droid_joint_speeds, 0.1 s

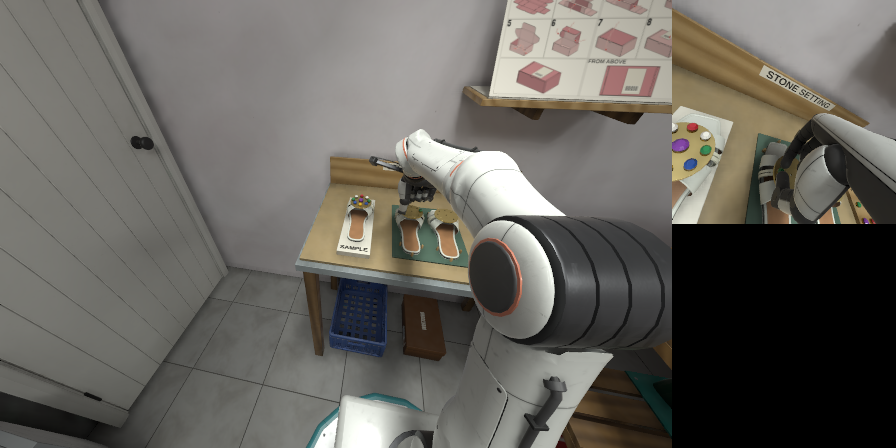R joints -8 12 92 -39 54 29, 704 44 896, 0 0 -100, 92 -39 0, 0, tips 24 50 155, 26 78 157, 9 63 92, -14 59 82, -31 59 74. Torso joints 287. Base. Camera 25 172 1364, 76 14 -64, 18 -98 0

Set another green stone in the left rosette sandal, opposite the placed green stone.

[0.00, -0.01, -0.06, 0.00, 0.08, -0.07, 0.96, -0.009, -0.036, 0.000, -0.009, 0.056, -0.001, 0.001, -0.010, 0.041, 0.001, -0.013, 0.034, 0.005, -0.020, 0.030, 0.000, 0.000, 0.000, 0.00]
